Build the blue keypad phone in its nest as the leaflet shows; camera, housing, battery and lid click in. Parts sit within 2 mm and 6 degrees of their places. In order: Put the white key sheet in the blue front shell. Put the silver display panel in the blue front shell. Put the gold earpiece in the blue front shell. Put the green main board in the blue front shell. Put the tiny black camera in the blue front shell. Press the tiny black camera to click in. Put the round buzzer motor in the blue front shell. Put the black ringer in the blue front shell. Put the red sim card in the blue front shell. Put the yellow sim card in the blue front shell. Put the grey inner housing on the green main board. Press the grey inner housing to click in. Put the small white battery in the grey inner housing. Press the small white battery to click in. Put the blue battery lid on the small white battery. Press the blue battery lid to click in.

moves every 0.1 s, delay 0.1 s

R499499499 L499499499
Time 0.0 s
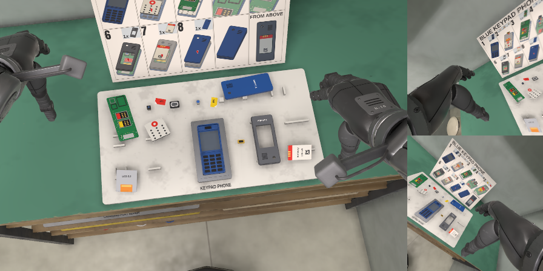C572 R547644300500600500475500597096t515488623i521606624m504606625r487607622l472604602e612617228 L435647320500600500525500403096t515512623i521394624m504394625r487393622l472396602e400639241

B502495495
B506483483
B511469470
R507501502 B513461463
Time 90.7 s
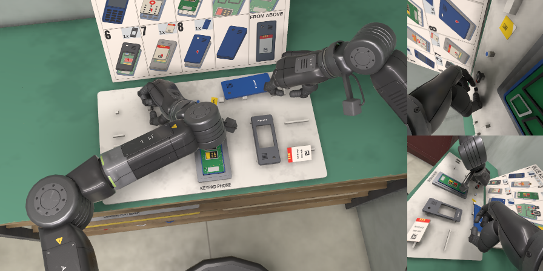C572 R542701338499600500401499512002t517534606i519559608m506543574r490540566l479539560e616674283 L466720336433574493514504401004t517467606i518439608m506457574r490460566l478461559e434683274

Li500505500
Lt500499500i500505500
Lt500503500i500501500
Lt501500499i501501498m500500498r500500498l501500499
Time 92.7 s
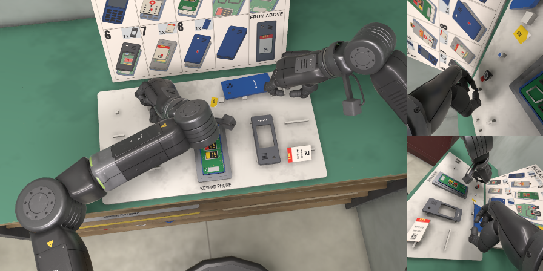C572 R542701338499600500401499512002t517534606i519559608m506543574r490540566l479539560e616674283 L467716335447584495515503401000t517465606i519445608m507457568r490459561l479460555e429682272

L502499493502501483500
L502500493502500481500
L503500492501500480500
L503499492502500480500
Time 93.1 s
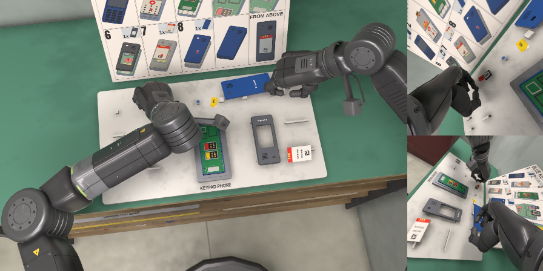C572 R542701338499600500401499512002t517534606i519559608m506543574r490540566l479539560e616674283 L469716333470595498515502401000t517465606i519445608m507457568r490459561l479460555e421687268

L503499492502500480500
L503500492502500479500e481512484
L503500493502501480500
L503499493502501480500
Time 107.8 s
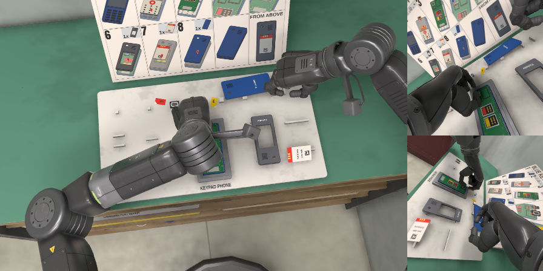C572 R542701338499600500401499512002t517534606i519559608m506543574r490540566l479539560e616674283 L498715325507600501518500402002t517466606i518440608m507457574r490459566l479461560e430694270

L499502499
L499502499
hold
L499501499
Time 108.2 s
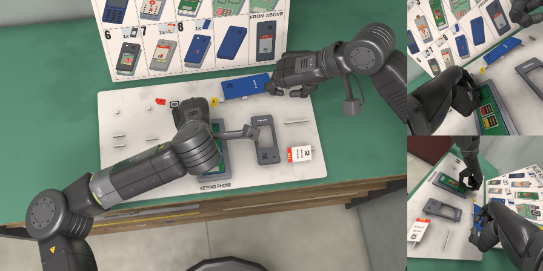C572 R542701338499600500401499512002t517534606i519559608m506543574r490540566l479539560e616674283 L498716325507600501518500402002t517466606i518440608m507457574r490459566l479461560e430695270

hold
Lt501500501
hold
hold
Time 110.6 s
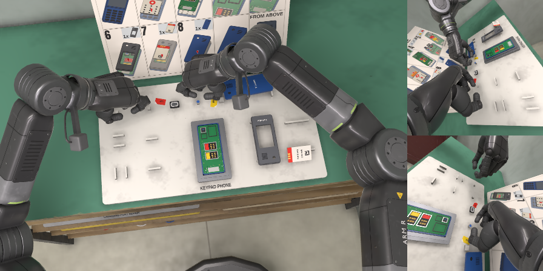C572 R495714341499600492401500513005t517532606i518561608m507543574r490540566l479539560e578678295 L457701326500600500408500460008t518470607i518437608m507457574r490459566l479461560e406687256

hold
L502499499500500500500
hold
hold
hold
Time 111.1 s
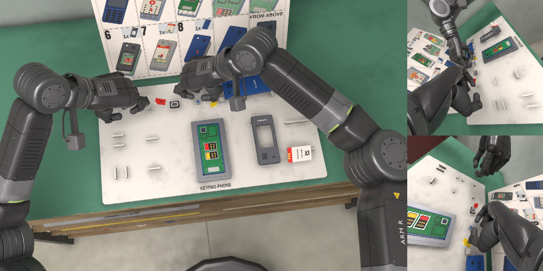C572 R494714341498600492401499513005t517532606i518561608m506543574r490540566l479539560e578678295 L457701326500600500408500461008t518470607i518437608m507457574r490459566l479461560e406687256

hold
hold
L502499499
hold
hold
hold
L501498499
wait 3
R501502500
R501505500
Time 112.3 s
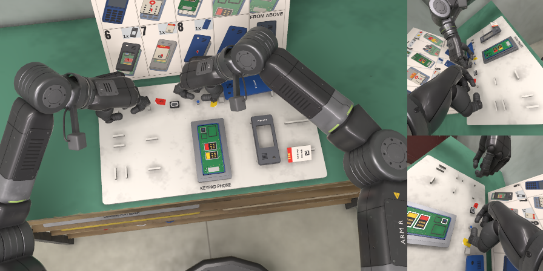C572 R494714341498600492401499513005t517532606i518561608m507543574r490540566l479539560e578679295 L457701326500600500408500461008t518470607i518437608m507457574r490459566l479461560e406686256

R501508499
R501508499
R501507499
R501504499
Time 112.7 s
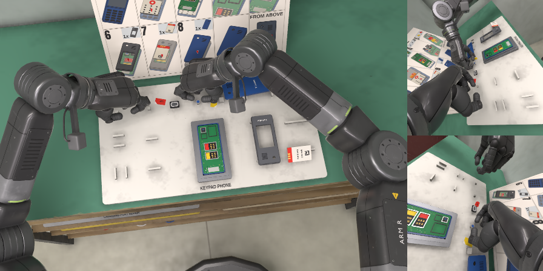C572 R495718341498600492401499513005t517532606i518561608m507543574r490540566l479539560e578681295 L457701326500600500408500461008t518470607i518437608m507457574r490459566l479461560e406687256

hold
hold
hold
Rt500504500i501495500
hold
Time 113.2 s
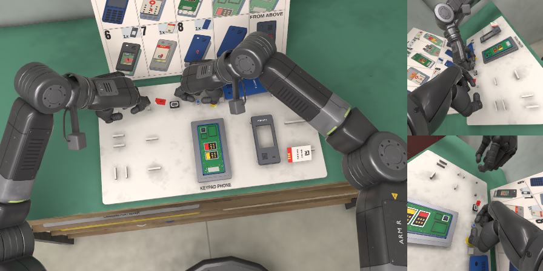C572 R495719341498600492401499513004t517533606i518560608m507543574r490540566l479539560e578681295 L457701326500600500408500461008t518470607i518437608m507457574r490459566l479461560e406687256

Ri501495500
Rt500502500i500495500
Ri500495500
Rt500498500i500499499
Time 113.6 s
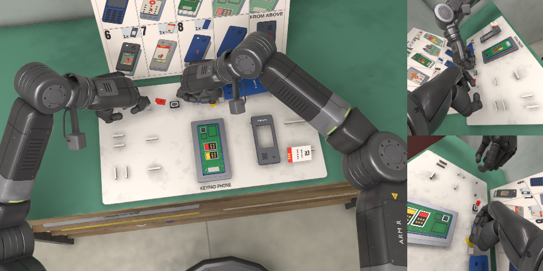C572 R494719341498600492401499513000t517535607i519555609m507543574r490540566l479539560e578681295 L457701326500600500408500461008t518470607i518437608m507457574r490459566l479461560e406686256

Rt501501498i501498498m500500498r500501498l500501498
Rm500500497r500500497l501500497
Rt500503499i500497499m500500497r500500497l501500497
Rm500500497r500500497l500500497
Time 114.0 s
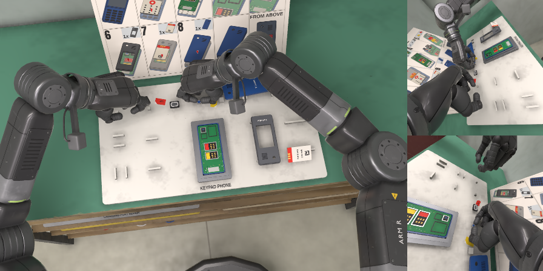C572 R495719341498600492401499513000t518535606i519554608m507543571r490540563l479539557e578681295 L457701326500600500408500461008t518470607i518437608m507457574r490459566l479461560e406687256

Rm500500497r500500497
Rm500500497r500501498l500501498
hold
R501498499
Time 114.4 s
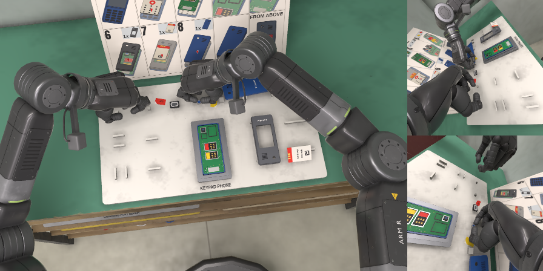C572 R494719341498600492401499513000t517535606i519554608m507543568r490541561l479540555e578681295 L457701326500600500408500461008t518470607i518437608m507457574r490459566l479461560e406687256

R501496499
R502492494m500500501e504494500
R503489485
R505488475
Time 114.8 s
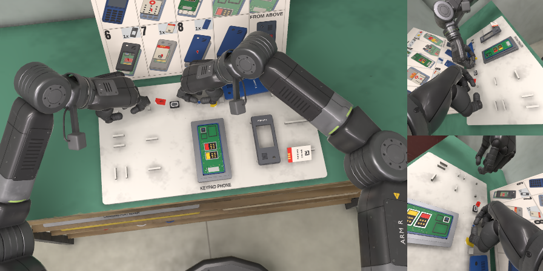C572 R495716339498600493401499513000t517535606i519554608m507543568r491541560l479540555e581679295 L457701326500600500408500461008t518470607i518437608m507457574r490459566l479461560e406686256

R506489466
R507491464
R506495464m500501500
R505498472t501504499i501496498m500501499r499501499e516499497
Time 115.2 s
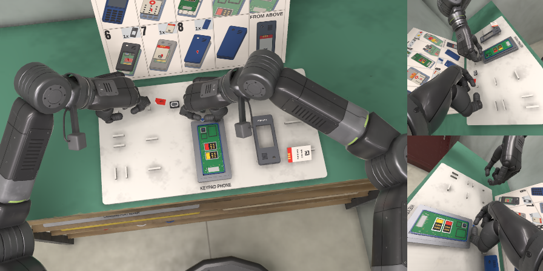C572 R497713327498600493401499513000t517535606i519554608m507543568r491541560l479540555e588679294 L457701326500600500408500461008t518470607i518437608m507457574r490459566l479461560e406686256

R503501481
R502502490t500504499m500500499l500501499
R501502496t500503498i500497498
R501502499
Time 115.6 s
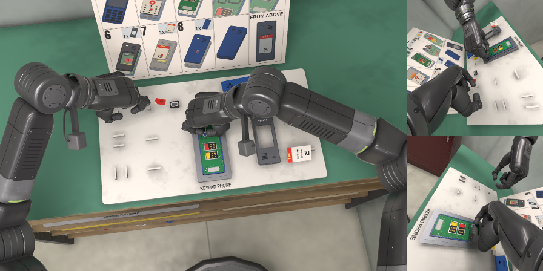C572 R498714320498600493401499513000t517535607i519554608m507544567r490542560l478541554e594679292 L457701326500600500408500461008t518470607i518437608m507457574r490459566l479461560e406687257

Rm500500501l500499501
Rr500500501
Rt500503499
hold
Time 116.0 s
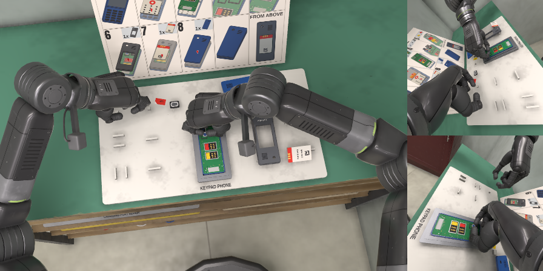C572 R498715320498600492401499513000t517535607i519554608m507544568r490542560l478540555e594679292 L457701326500600500408500461008t518470607i518437608m507457574r490459566l479461560e406687257

hold
hold
hold
hold
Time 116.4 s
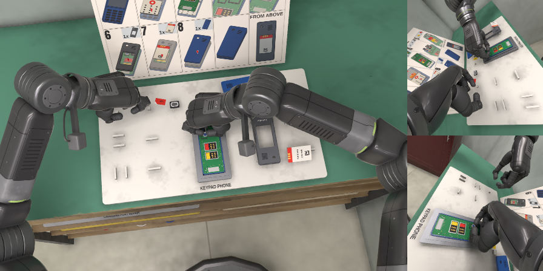C572 R498715320498600492401499513000t517535607i519554608m507544568r490542560l478540555e594679292 L457701326500600500408500461008t518470607i518437608m507457574r490459566l479461560e406687257

R500501499499500499500
R499503499498500498500
R499504499
R500503499
hold
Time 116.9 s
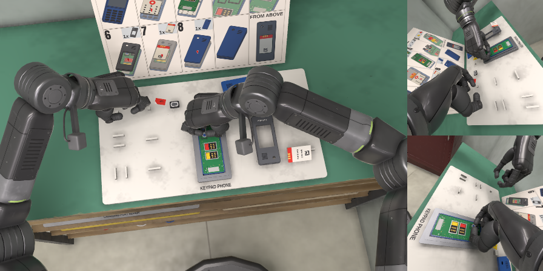C572 R498716320500600491401501513000t517535607i519554608m507544568r490542560l478540555e592680293 L457701326500600500408500461008t518470607i518437608m507457574r490459566l479461560e406687257

hold
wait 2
R500500499
hold
R501500499
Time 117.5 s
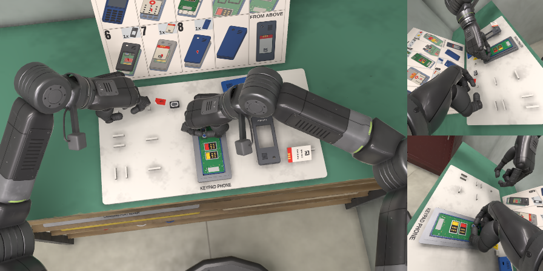C572 R498717320500600491401501513000t517535607i519554608m507544568r490542560l478540555e592680293 L457701326500600500408500461008t518470607i518437608m507457574r490459566l479461560e406687257

hold
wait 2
Rt500502499i500499499
Rt500501500i500499500
Rt500499500i500501500
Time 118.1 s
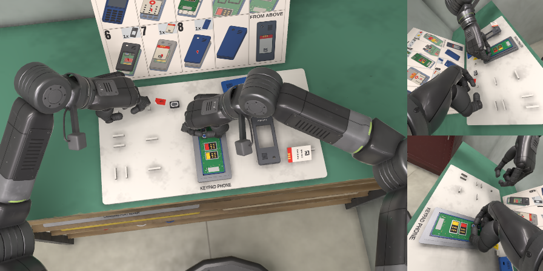C572 R498717320500600491401501513000t517535607i519554608m507544568r490542560l478540555e592680293 L457701326500600500408500461008t518470607i518437608m507457574r490459566l479461560e406687257

Rt500498500i500502500
Rt500497500i500503500
Rt500498500i499505500m500500502r500500502l500500502
Rt500501500
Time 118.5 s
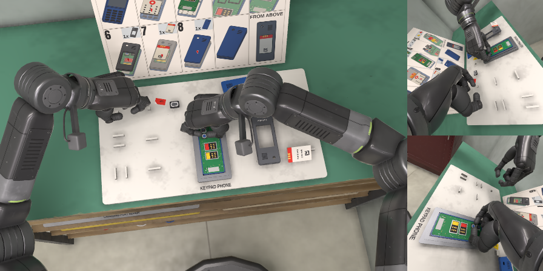C572 R498717320500600491401501513004t517532607i519557608m507544568r490542561l478540555e592680293 L457701326500600500408500461008t518470607i518437608m507457574r490459566l479461560e406687257

Rt500501500m499499505r500500502
Ri500501500r500500502l501500502
Rr500500502
Rm500501502r500500502
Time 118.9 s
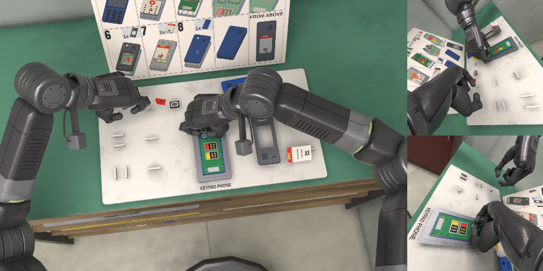C572 R498717320500600491401501513004t517533607i518560608m506543574r490541565l478540558e592680293 L457701326500600500408500461008t518470607i518437608m507457574r490459566l479461560e406687257

Rl500500501
Rr500499501
R500498499r500499501 Lt499504500i499495500
R500495499l501499501
R504489501 Lt500503500
R510483503
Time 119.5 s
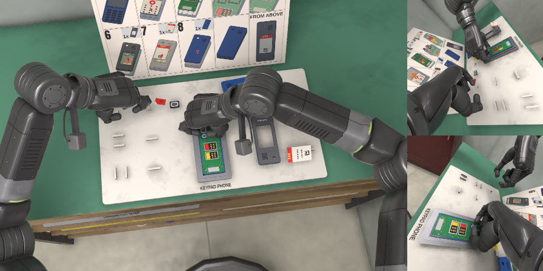C572 R498715320500600491401501513004t517533607i518560608m506544574r490540566l479539560e592679293 L457701326500600500408500461014t517473607i517433608m507457574r490459566l479461560e406687257

R523480508501500500500 L505501501500501500500
R537478513502499500500 L512505505499504500500
R551477518503499500500e530490490 L521509510498507500500
R559478522504500500500e533490487 L530512515498509499500
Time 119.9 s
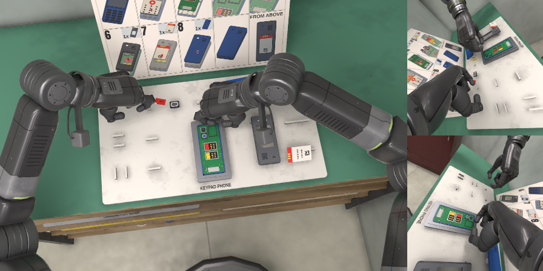C572 R512707325500600493401501512004t517533607i518560608m506544574r490540566l479539560e601676290 L461703328501600498406500465014t517473607i517432608m507457574r490459566l479461560e410687260

R562481523504500500500e532493486 L536514517497511499500
R560486522503500500500e528497486 L538516518497512499500
R552492519503500500500e522499488 L534516517497511499500
R539496514 L527514514498509499500
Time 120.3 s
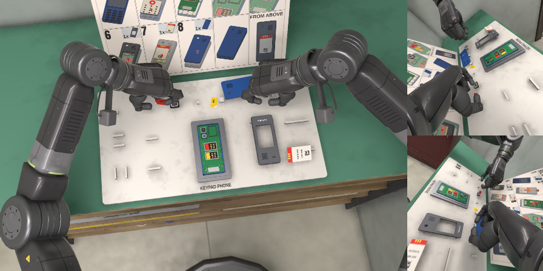C572 R536701335499600499401500512004t517533607i518560608m506544574r490540566l479539560e614674284 L476710336502600493402500481014t517473607i517432608m507457574r490459566l479461560e425687270

R523499508502500499500 L518512508499506500500
R509499503501500499500 L509508504
L502503501
L499501499
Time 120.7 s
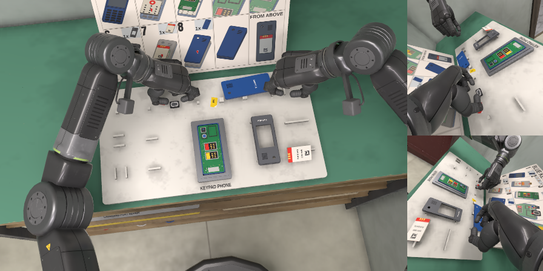C572 R542701338500600500401500512004t517533607i518560608m506544574r490540566l479539560e616674283 L481714339501600492401500486014t517473607i517432608m507457574r490459566l479461560e432686273

hold
hold
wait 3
R498498499 L498499498
hold
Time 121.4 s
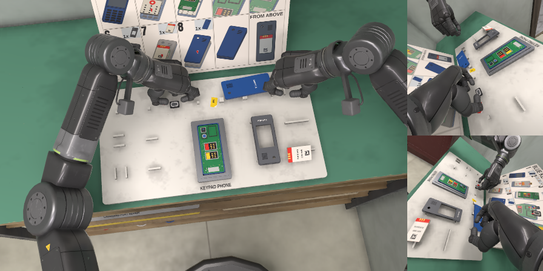C572 R542701338500600500401500512004t517533607i518560608m506544574r490540566l479539560e616674283 L481714339501600492401500486014t517473607i517432608m507457574r490459566l479461560e431687273

hold
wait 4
L499502499500501499500
L498505499
L499507499
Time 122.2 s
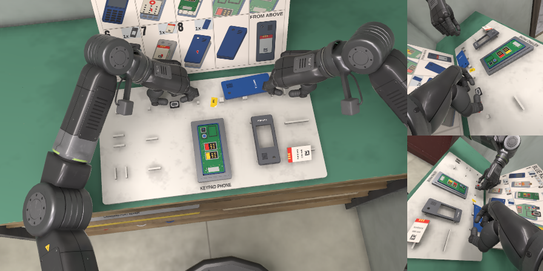C572 R542701338500600500401500512004t517533607i518560608m506544574r490540566l479539560e616674283 L481715339502600492401501487014t517473607i517432608m507457574r490459566l479461560e431687273

L499507499
L500506499
L499504499
L499502499
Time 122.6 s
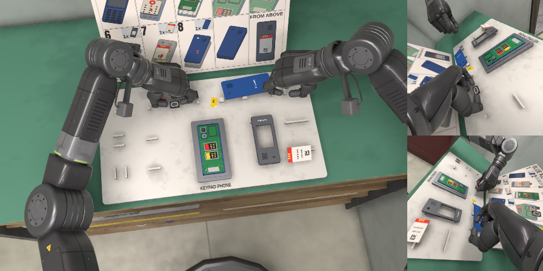C572 R542701338500600500401500512004t517533607i518560608m506544574r490540566l479539560e616674283 L481718339502600492401501487014t517473607i517432608m507457574r490459566l479461560e431689272

L499500499
hold
hold
Lt500495500i501506500
hold
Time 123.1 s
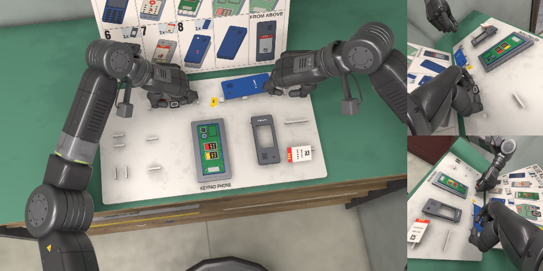C572 R542701338500600500401500512004t517533607i518560608m506544574r490540566l479539560e616674283 L481719339502600492401501487014t517473607i517433608m507457574r490459566l479461560e431689272

Li501506500
Lt500500499i500501499
Li500503498m500500499r500500499l500500499
Lt500499498i500503498m500500497r500500497l500500497
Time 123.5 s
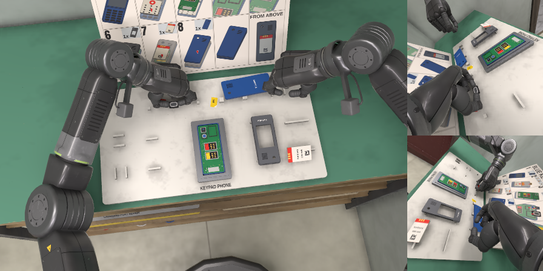C572 R542701338500600500401500512004t517533607i518560608m506544574r490540566l479539560e616674283 L481719339502600492401501487008t517470607i518437608m507457574r490459566l479461560e431689272

L500499499t501497499i501504499
Lm500500497r500500497l501500497
Lt500497499m500500497r500500497
Lm500500497l500499498
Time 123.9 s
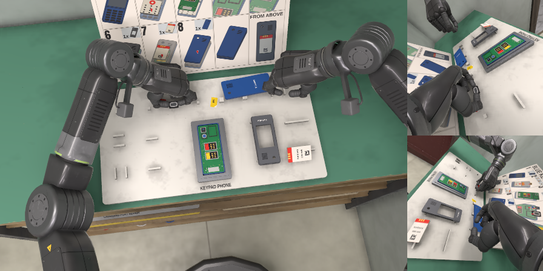C572 R542701338500600500401500512004t517533607i518560608m506544574r490540566l479539560e616674283 L481719339502600492401501487008t518470607i518438608m507457570r490460562l479461556e431689272

Lm500500497r500499498
L500498498
L500495498t500498498m500499498r499499498l500499499
L501492497500496500500
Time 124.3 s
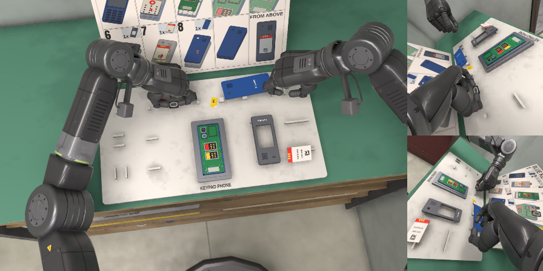C572 R542701338500600500401500512004t517533607i518560608m506544574r490540566l479539560e616674283 L481718339502600492401501487008t518470607i518438608m507457567r490459560l479460555e431689272

L504488495500490500500
L507488493500483500500
L510488490501477500500e480504490
L512492488500472500500
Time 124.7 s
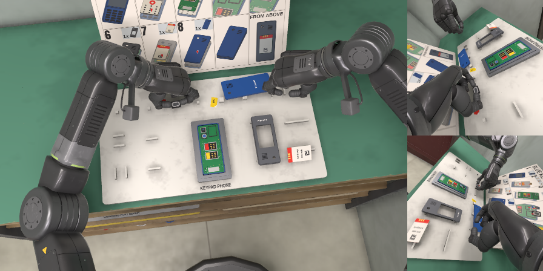C572 R542701338500600500401500512004t517533607i518560608m506544574r490540566l479539560e616674283 L483714337503600492405501470009t518470607i518438609m507456566r490458559l478459554e425690269

L514496486500468500500
L516499485500465500500
L517499484500462499500
L518499484500461499500
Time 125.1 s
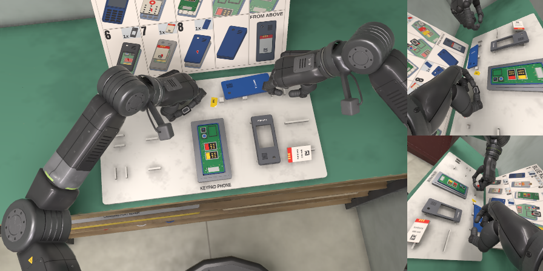C572 R542701338500600500401500512004t517533607i518560608m506544574r490540566l479539560e616674283 L489713332505600495428500430008t518470607i518438609m507456566r490458559l478459554e419692265

L518498484501461499500
L518498485501463500500
L516499486500465500500
L515499488500469500500
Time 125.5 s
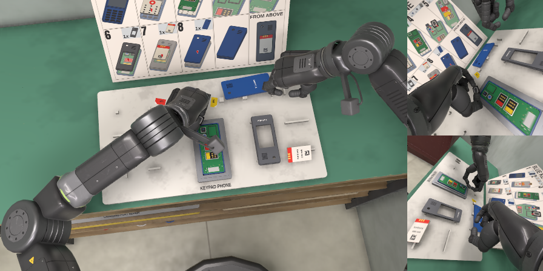C572 R542701338500600500401500512004t517533607i518560608m506544574r490540566l479539560e615674283 L497713326508600499475501403008t518470607i518438609m507456566r490458559l478459554e423693267

L512499490500473500500
L509499492500480500500
L505500494500487500500
R499499498 L502502496500493500500
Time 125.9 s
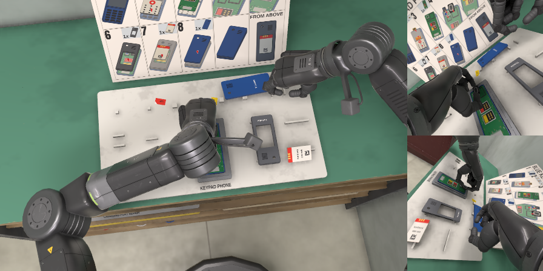C572 R542701338500600500401500512004t517533607i518560608m506544574r490540566l479539560e615674283 L502713323508600502509502400008t518470607i518438609m507456566r490458559l478459554e431693271

L501503497
L500503499
hold
hold
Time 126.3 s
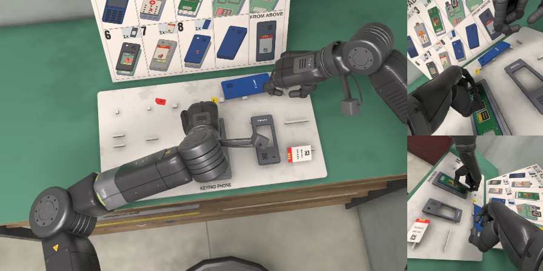C572 R542701338500600500401500512004t517533607i518560608m506544574r490540566l479539560e616674283 L502714322508600502513501401008t518470607i518438609m507456566r490458559l478459554e432694271

hold
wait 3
L498500498501499497500
L498501498501499494500
L498503498501499495500
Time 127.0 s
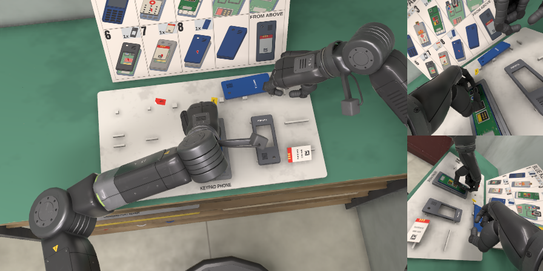C572 R542701338500600500401500512004t517533607i518560608m506544574r490540566l479539560e616674283 L502715322512599503514502401008t518470607i518438609m507456566r490458559l478459554e430696270

L499503499501499497500
L500502499
L500501499
Le498498500
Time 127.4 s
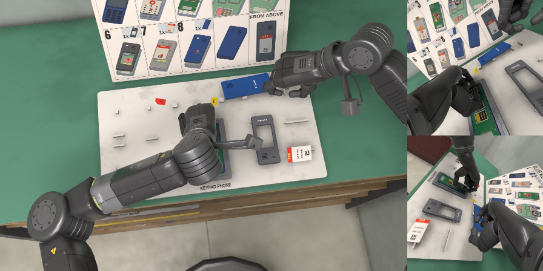C572 R542701338500600500401500512004t517533607i518560608m506544574r490540566l479539560e616674283 L502716322514599504515502401008t518470607i518438609m507456566r490458559l478459554e430697269

hold
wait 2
L499499499
L499500499
hold
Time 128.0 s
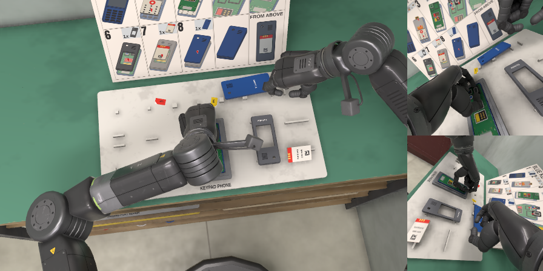C572 R542701338500600500401500512004t517533607i518560608m506544574r490540566l479539560e616674283 L502716322514599504515502401008t518470607i518438609m507456566r490458559l478459554e429697269

L499501499
hold
hold
hold
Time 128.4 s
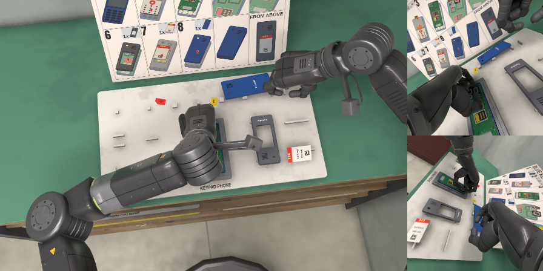C572 R542701338500600500401500512004t517533607i518560608m506544574r490540566l479539560e616674283 L502717322514599504515502401008t518470607i518438609m507456566r490458559l478459554e429697269

hold
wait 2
Lt499499499i500503498
Lt500499500i500501500
Lt500501500i500499500
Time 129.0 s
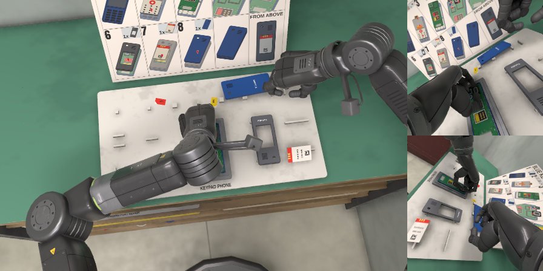C572 R542701338500600500401500512004t517533607i518560608m506544574r490540566l479539560e616674283 L502717322514599504515502401009t518470607i518437608m507456566r490458559l478459554e429697269

Lt500502500i500498500
Lt500503500i500497500
Li500496500m500501503r500500502l500500502
Lt500501500m500501505r500500503l500501504
